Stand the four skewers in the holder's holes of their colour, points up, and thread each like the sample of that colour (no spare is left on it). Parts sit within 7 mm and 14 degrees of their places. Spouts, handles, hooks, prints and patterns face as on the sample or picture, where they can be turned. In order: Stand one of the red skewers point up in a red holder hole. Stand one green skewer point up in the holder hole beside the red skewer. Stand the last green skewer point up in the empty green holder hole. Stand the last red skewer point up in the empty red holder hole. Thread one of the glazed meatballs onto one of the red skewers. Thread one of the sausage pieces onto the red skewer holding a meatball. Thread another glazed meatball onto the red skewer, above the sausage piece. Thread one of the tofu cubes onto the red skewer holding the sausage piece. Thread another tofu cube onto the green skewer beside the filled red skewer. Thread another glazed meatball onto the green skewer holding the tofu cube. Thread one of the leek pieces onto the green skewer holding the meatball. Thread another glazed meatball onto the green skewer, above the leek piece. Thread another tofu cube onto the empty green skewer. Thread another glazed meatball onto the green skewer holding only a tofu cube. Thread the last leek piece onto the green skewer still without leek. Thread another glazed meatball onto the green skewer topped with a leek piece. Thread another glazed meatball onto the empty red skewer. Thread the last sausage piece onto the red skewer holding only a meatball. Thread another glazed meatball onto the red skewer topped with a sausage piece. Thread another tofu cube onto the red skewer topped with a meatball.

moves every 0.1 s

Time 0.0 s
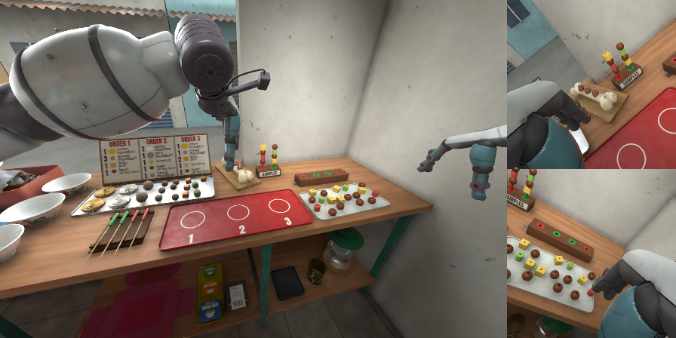C528 R639563355500600500495500600119t521486652i530630654m506630655e675548228 L485547362500600499505499400119t521514652i530370654m506370654e380526303 E498528

hold
B503498500
B512493500
B524486500
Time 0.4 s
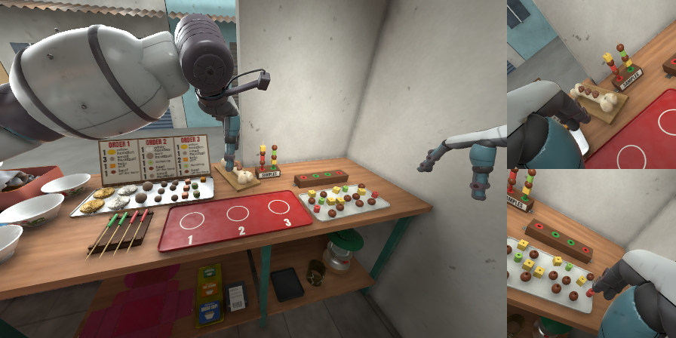C527 R639562356500600500495500600119t521486652i530630654m506630655e675548229 L485546362500600500506500400119t521514652i530370654m506370654e380526303 E498528

B537479500
B547474500
B554469500
B558467501
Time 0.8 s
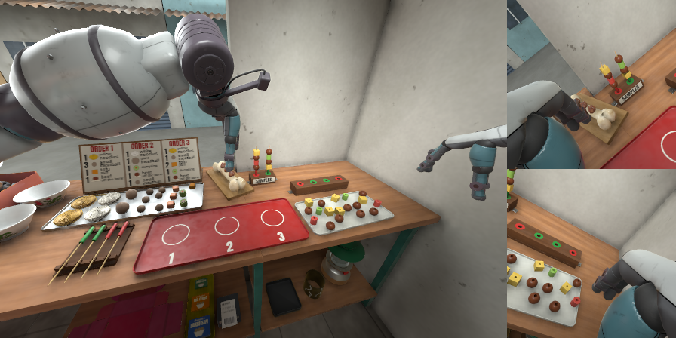C528 R639563355500600500495500600119t521486652i530630654m506630655e673548225 L485547362500600499505499400119t521514652i530370654m506370654e378526300 E498528

B559466501
B557468501
B552471500
B544475500
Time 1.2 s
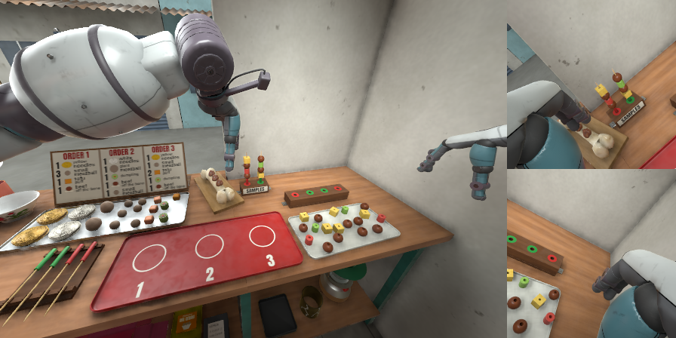C528 R639563355500600499495501600119t521486652i530630654m506630655e673548225 L485547362500600499505499400119t521514652i530370654m506370654e378525300 E498528

B534480500
B522487500
B510495500
hold
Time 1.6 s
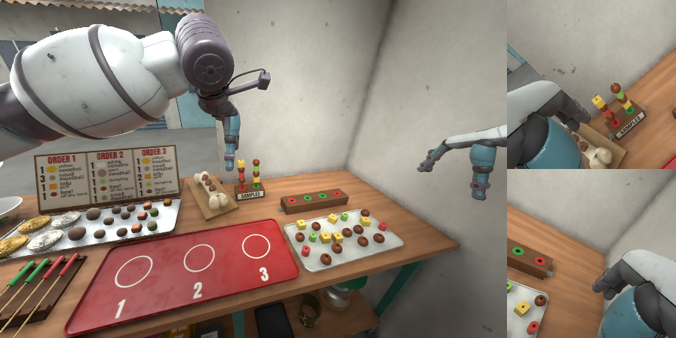C528 R639563355499600499495501600119t521486652i530630654m506630655e674548227 L485547362500600499505499400119t521514652i530370654m506370654e379525302 E498528

hold
hold
hold
hold
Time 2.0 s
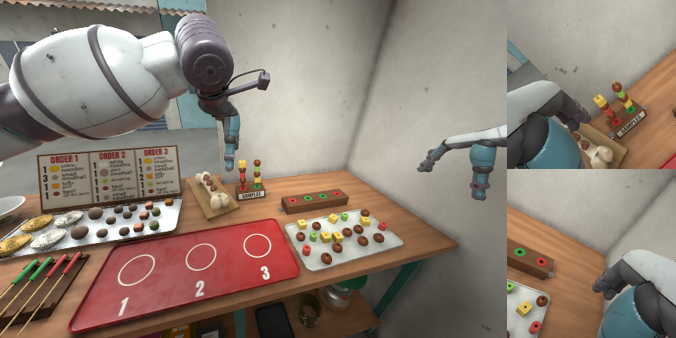C528 R639563355500600500495500600119t521486652i530630654m506630655e675548228 L485547362500600499505499400119t521514652i530370654m506370654e380526303 E498528

hold
hold
hold
hold
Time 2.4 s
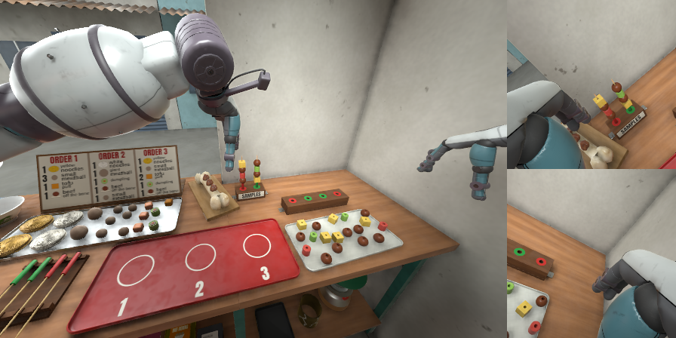C528 R639563355500600500495500600119t521486652i530630654m506630655e675548228 L485547362500600499506499400119t521514652i530370654m506370654e380526303 E498528

hold
E508504
E527513
E547523
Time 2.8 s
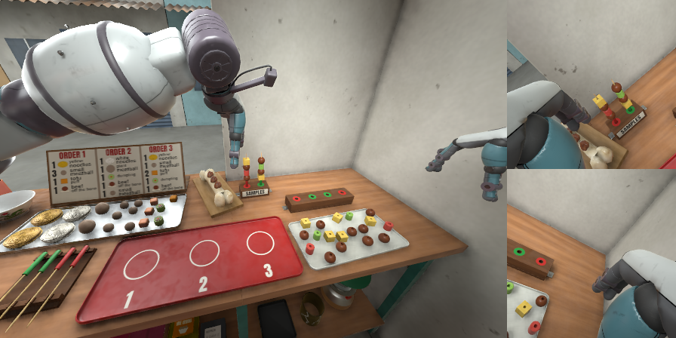C528 R642562352500600499497501600119t521486652i530630654m506630655e675548224 L488547363500600499503499400119t521514652i530370654m506370654e382525306 E499529

E553527
E540520
hold
hold
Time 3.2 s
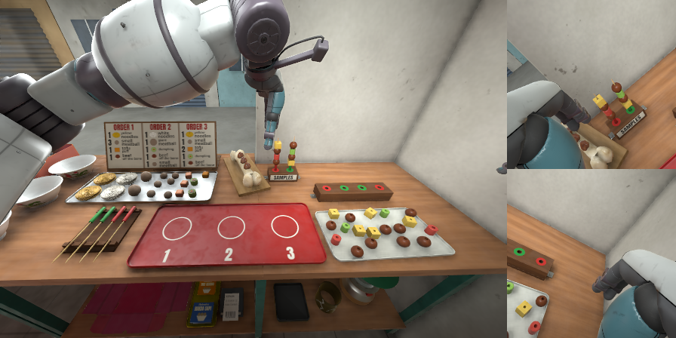C534 R662561325500600500515500599119t521486652i530630654m506630655e671546194 L512545363500600499485499401119t521514652i530370654m506370654e398523327 E509534

hold
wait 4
Li498500500m500510500
Li496500500m500537493
Li493500499m501565468
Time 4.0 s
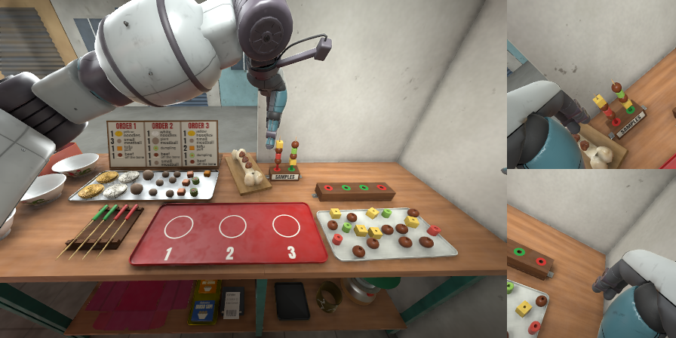C534 R663560324500600500516500599119t521486652i530630654m506630655e671546192 L514545363500600499484499401116t521514652i528371654m506384654e399523328 E510534

Li494500499m502561450
Lm503536448
Lm502512469
hold
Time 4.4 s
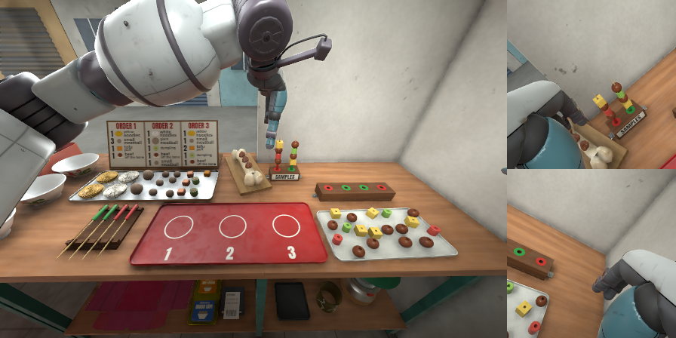C534 R663560324500600500516500599119t521486652i530630654m506630655e671546192 L514545363500600499484499401085t521514652i522371653m508445597e399523328 E510534

Lm500500496
hold
Lm500500499
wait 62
L499501500i499502501
L494503499501502500500t500496501i499511502
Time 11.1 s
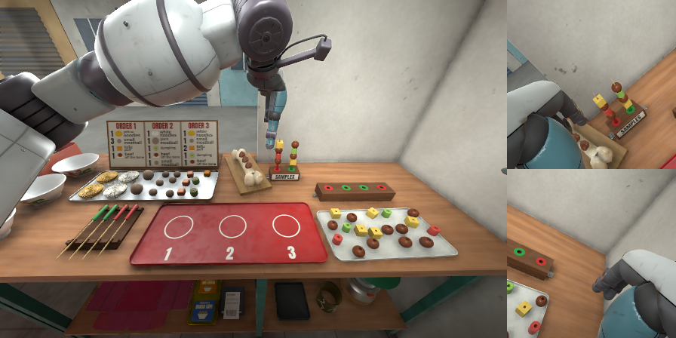C534 R663560324500600500516500599119t521486652i530630654m506630655e671546192 L514545363500600499484499401085t521514652i522371653m508446593e399523328 E510534

L486507498501504501500t500493501i500515502
L473513497502508502500t500490501i500515501
L462519496503512503500t500490501i500511500
L453523495504514503500t500490500i500510500e446518471
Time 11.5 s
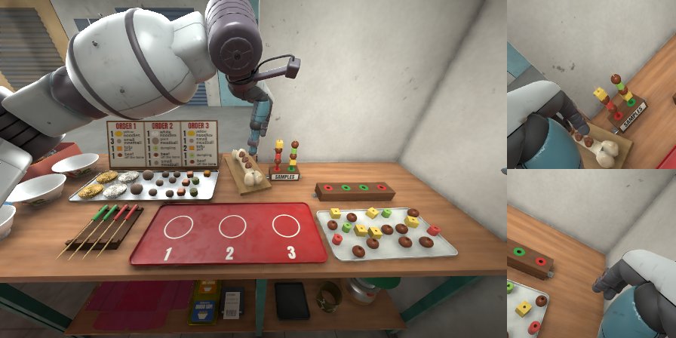C534 R663561324499600500516500599119t521486652i530630654m506630655e670546192 L504549362497600502474502403066t522504653i521389655m508446593e388528323 E510534

L451525494504515503500t500489500i500510500
L450525493503515503500t500489500i500511500
L451525494503515503500t500489500i500511500
L450525494503515504500t499489500i500511500
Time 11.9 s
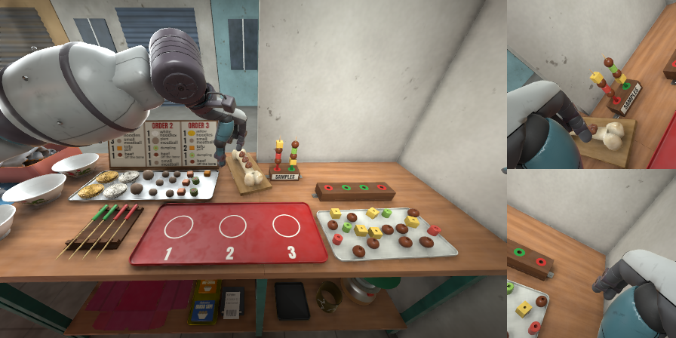C534 R663560324500600500516500599119t521486652i530630654m506630655e671546192 L485559360494599509454505411046t522490653i522402655m508446593e366536308 E510534

L450526494504516504500t500490500i501511500e450514449
L450525494504515503500t500490500i501511500e454511446
L450525494504515503500t500490500i501511500e458509444
L451526494503515503500t500490500e460508442
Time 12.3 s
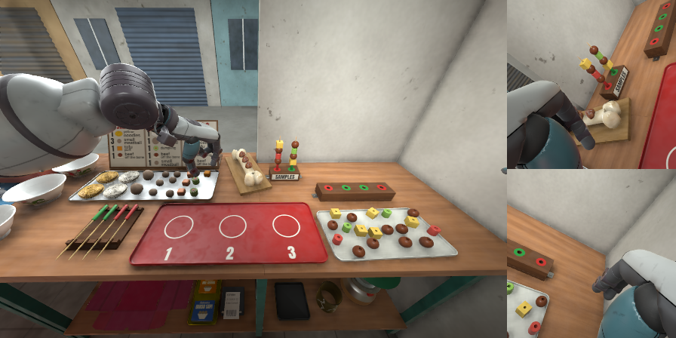C534 R663560324500600500516500599119t521486652i530630654m506630655e671546192 L462571357491598517434507425025t521476653i523417655m508446593e348541287 E510534

L451526494503515503500t500490500i501506500e466504442
L450525495503515503500t500489500i500504500
L450525495504515504500t500496500i500501500
L450526494504516504500t500497499i501506499m500500499
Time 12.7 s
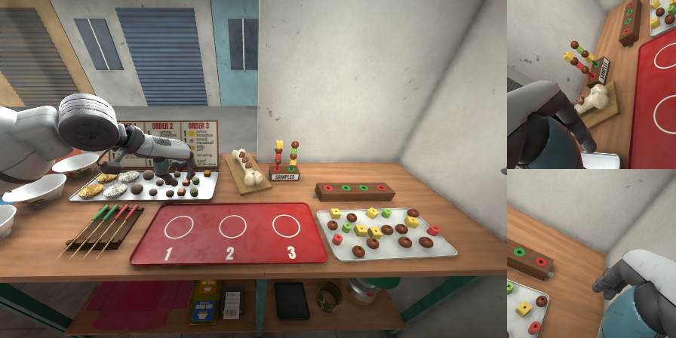C534 R663561324500600500516500599119t521486652i530630654m506630655e671546192 L442581355491597524420508441013t521467654i523421655m508446593e335543264 E510534

L450525494504516504500t500499500i500501500m500500501
L450525495504515503500t500495500
L450526495503515503500m500500501
L449526494503515504500t500496499i500503499m500500499
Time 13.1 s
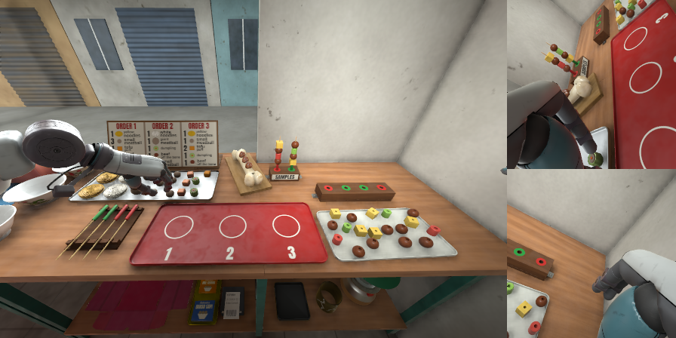C534 R663561324500600500516500599119t521486652i530630654m506630655e671546192 L422591353493595531409507460008t522463653i523423655m508446593e329541244 E510534

L449526494504516504500t500499500i500499500m500500499
L450525494504516504500i500499500e495497469
L450526495504515504500e497501475
L450525496504515504500e498500479
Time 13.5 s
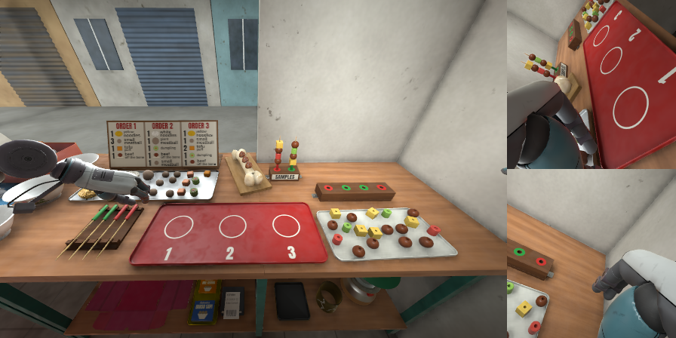C534 R663560324500600500516500599119t521486652i530630654m506630655e671546192 L402601351496592538402504480008t522462653i524422655m508446593e327539230 E510534

L452526496503515504500
L460526497503513503500
L470525498502509503500
L482520500501505502500
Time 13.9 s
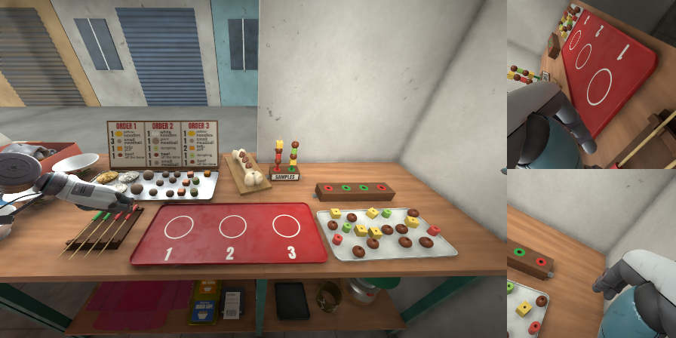C534 R663561324500600500516500599119t521486652i530630654m506630655e671546192 L389610350499591542400502495008t522462653i524422655m508446593e327538225 E510534

L492513501
L498506502500501501500
hold
hold
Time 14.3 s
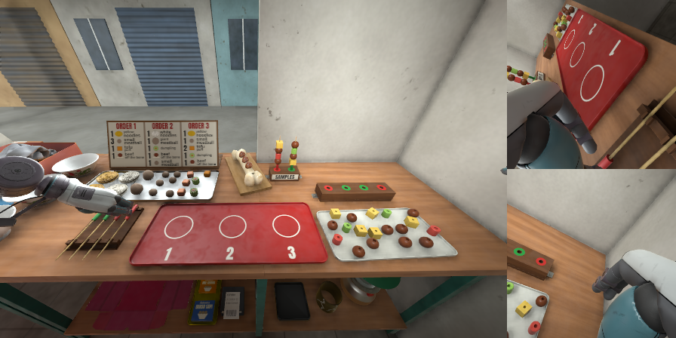C534 R663561324500600500516501599119t521486652i530630654m506630655e671546192 L386613350499591542400500498008t522462653i524422655m508446593e327539226 E510534

hold
L501503499
L502508499
L502513500
L501515502
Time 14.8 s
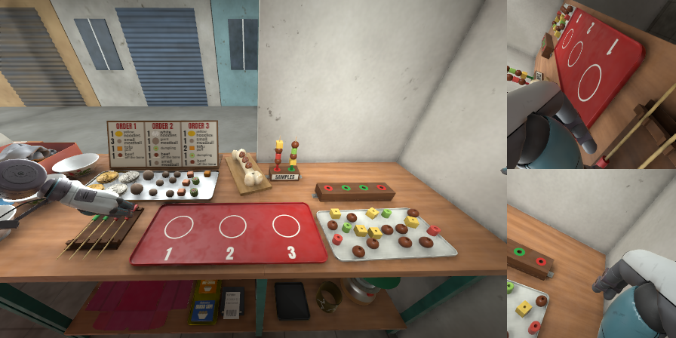C534 R663561324500600500516500599119t521486652i530630654m506630655e671546192 L387616350499591542400500498008t522462653i524422655m508446593e327539227 E510534

L500513502500499500500
L500510502
L500505501
hold
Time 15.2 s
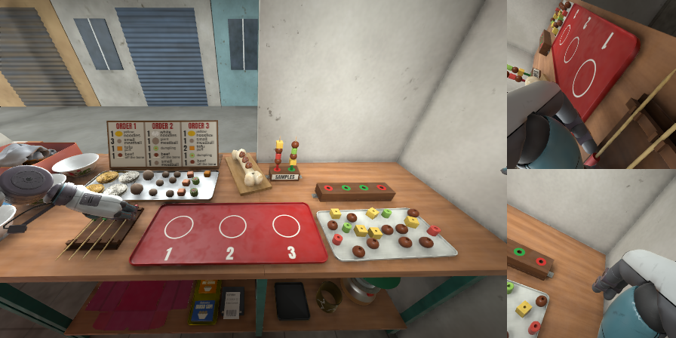C534 R663561324500600500516500599119t521486652i530630654m506630655e671546192 L387620350499591542400500497008t522462653i524423655m508446593e327539229 E510534

hold
hold
Lt500496500i500502500
Lt500495500i501504500
Lt500495500
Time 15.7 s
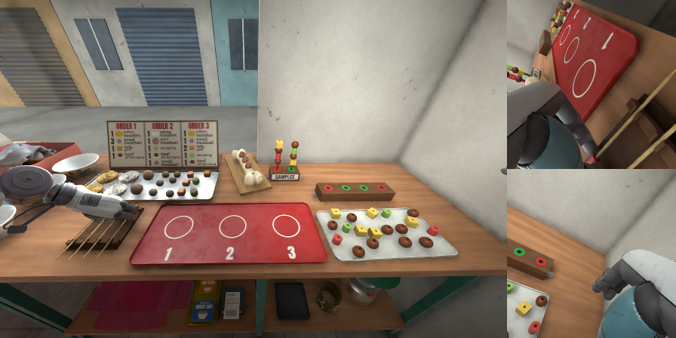C534 R663561324500600500516500599119t521486652i530630654m506630655e671546192 L387620350499591542400500497003t522459653i524424655m508446593e327539228 E510534

Lt500495500i501505500
Lt499500500i500505500
Li500505500
Li501506500
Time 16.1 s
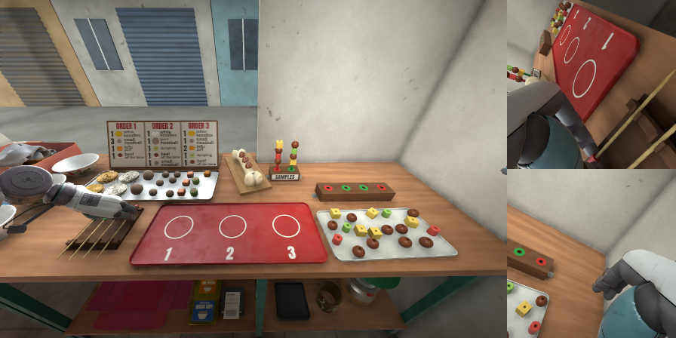C534 R663561324500600500516500599119t521486652i530630654m506630655e671546192 L387620350499591542400500497001t521459654i524428655m508446593e327539228 E510534

Lt500495499i500503499
Lt501491498i501505498m500500497
Lt501489497i501505497m500501496
Lt501492498i501506498
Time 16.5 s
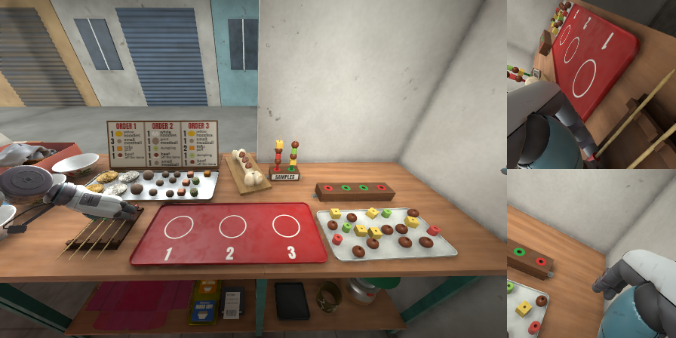C534 R663561324500600500516500599119t521486652i530630654m506630655e671546192 L387620350499591542400500497000t521456653i524428655m509446589e327539228 E510534

Li501507498m500500496
Lt501494498i501506498m500500496
Lt501493498i501507498m500500496
Lm500500496
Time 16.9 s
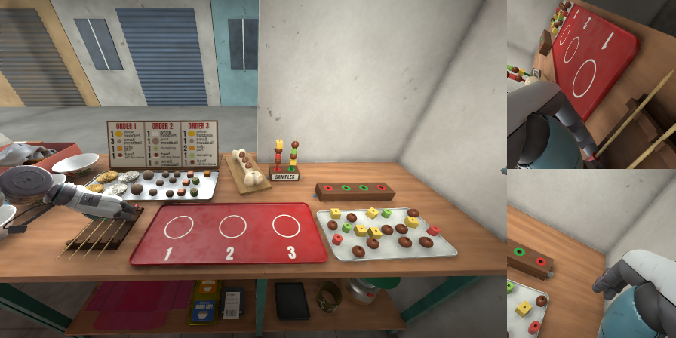C534 R663561324500600500516500599119t521486652i530630654m506630655e671546192 L387620350499591542400500497000t521456653i524429655m509446585e327539228 E510534

Lt501493498i501506498m500500496
L500498500i501507498m500500496
L501494500m500499497
L504487501t501494498i501506498
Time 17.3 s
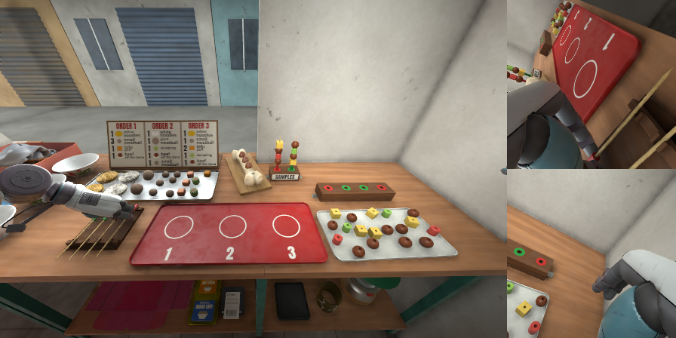C534 R663561324500600500516501599119t521486652i530630654m506630655e671546192 L387619350499591542400500497000t521456653i524429655m509445580e327539228 E510534

L510481501499499499500t501496499i501504499m500499500
L522479503496498498500t501497499i501503499m500500502
L536483504493496497500i500503499m500500503
L549488506492495496500m500500504
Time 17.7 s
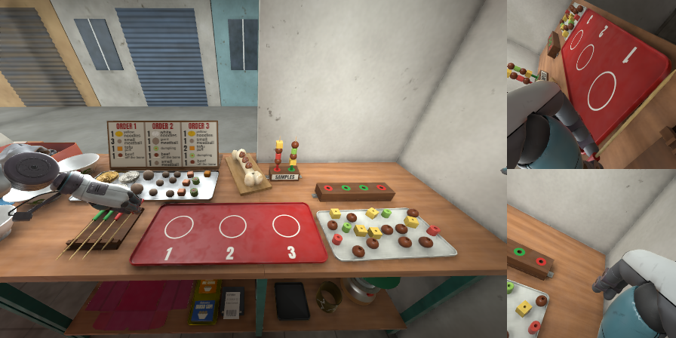C534 R663560324500600500516500599119t521486652i530630654m506630655e671546192 L398612351500593536400503493000t521457653i524428655m509445582e328539232 E510534

L555491507491495495500
L557491507491495494500
L557492506491494494500
L557492506491494494500
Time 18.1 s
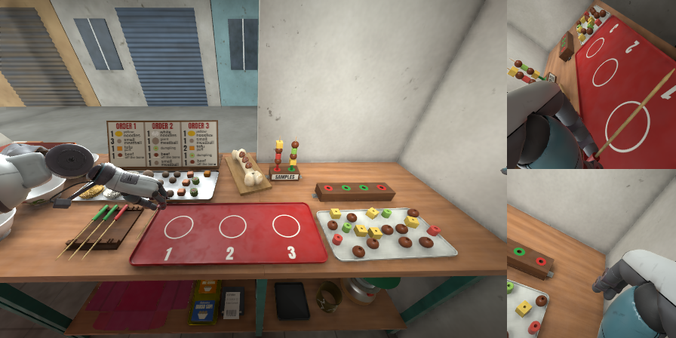C534 R663561324500600499516501599119t521486652i530630654m506630655e671546192 L420608354504597524402508484000t521457653i524428655m509445585e330542245 E510534

L557492506491494494500
L557491507491495494500
L557492507491495494500e514506541
L557492507491494494500
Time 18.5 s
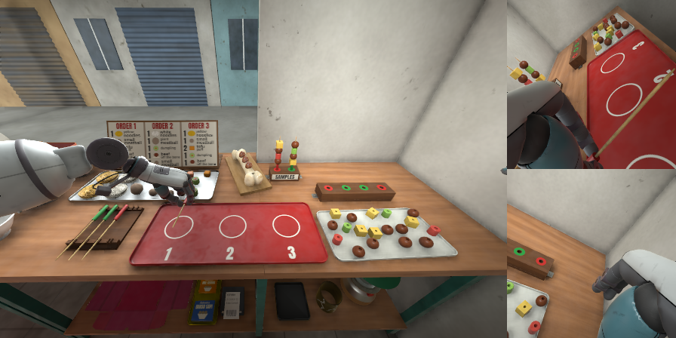C534 R663560324500600499516501599119t521486652i530630654m506630655e671545192 L443605356511599512404513476000t521457653i524428655m509445585e335547262 E510534

L557492507491494494500
L557493506491494494500
L557493506491494494500e522506540
L556492506491494494500t501495499i501504499e524503540
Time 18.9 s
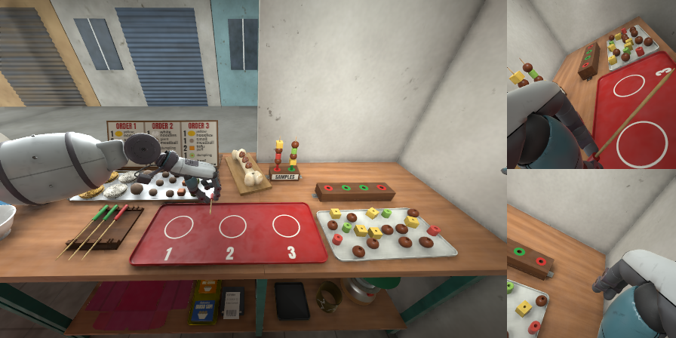C534 R663561324500600499516501599119t521486652i530630654m506630655e671546192 L467602359518598500408517465000t521457653i524428655m509445585e343549279 E510534

L557492506491495493500i501505499m500500499e525501539
L557492506491495493500t501494499i501506498m500500498
L557492506492494494500i501507498m500500497
L556492507492494494500t501493498m500500497
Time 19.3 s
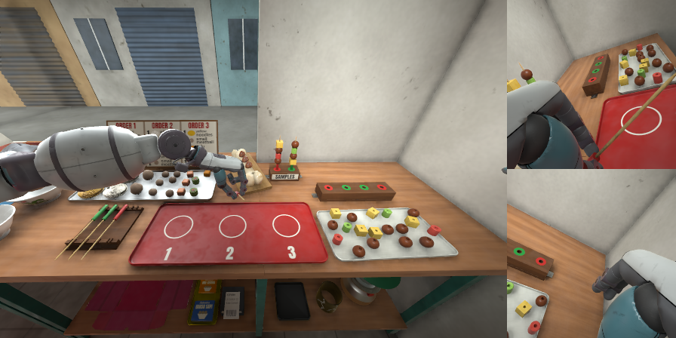C534 R663560324500600499516501599119t521486652i530630654m506630655e671545192 L490598361526596490412519456000t521457653i524429655m509445582e354549295 E510534

L556493506491494494500m500500497e533503535
L556494507491494494500e533502533
L557494508491494494500i501507498m500499498e536502533
L556497510491494494500e538504532
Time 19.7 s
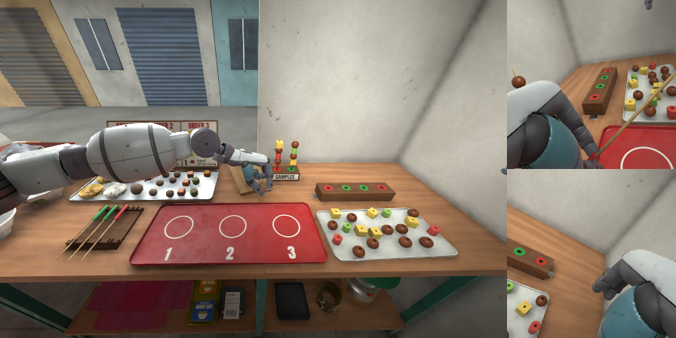C534 R663560324500600499516501599119t521486652i530630654m506630655e671545192 L513596364534592479417519447000t521456653i524429655m509444579e368551309 E510534

L556497512491494494500e539504530
L556499512492494494500e540504528
L556499513492494494500
L556500513491494494500
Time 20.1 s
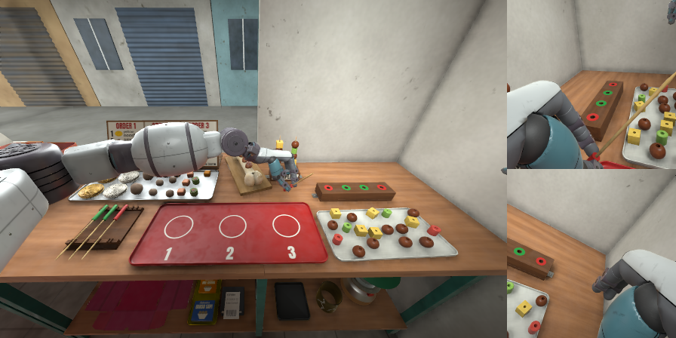C534 R663560324500600499516501599119t521486652i530630654m506630655e671545192 L535595368543585471423518438000t521456653i524429655m509444579e384553322 E510534

L556499514491494494500e543507522
L556500513491493494500e546505521
L555499513492493494500e544504518
L555500513492494494500e546507516
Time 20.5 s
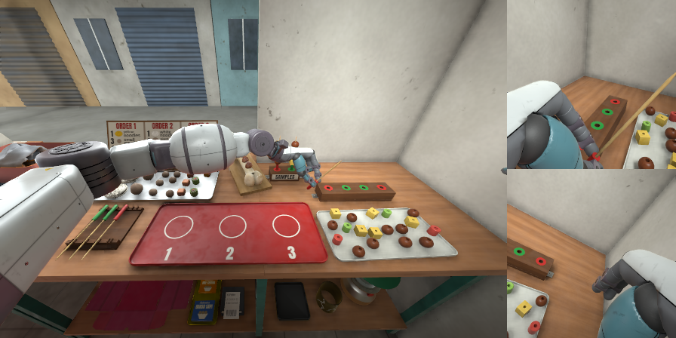C534 R663560324500600499516501599119t521486652i530630654m506630655e671545192 L558594373552577464430515430000t521456653i524429655m509444579e403555330 E510534

L555500513492494494500
L556500513491493494500
L556500513491493494500e550507511
L556500513491494494500e551507509
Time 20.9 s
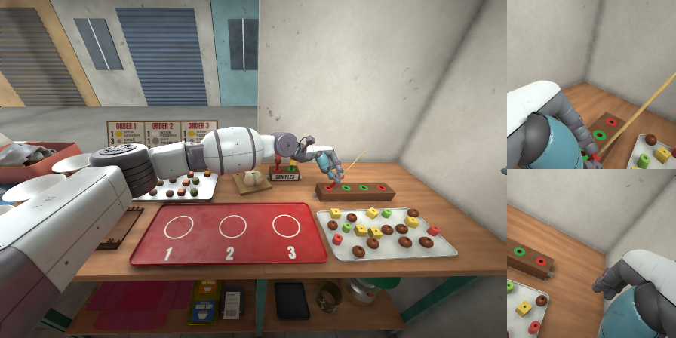C534 R663561324500600499516501599119t521486652i530630654m506630655e671545192 L581594378561568459437510423000t521456653i524429655m509444579e423559336 E510534

L556500513492494495500
L556500513491493494500
L556500514491493494500
L556501514491493494500e555508498
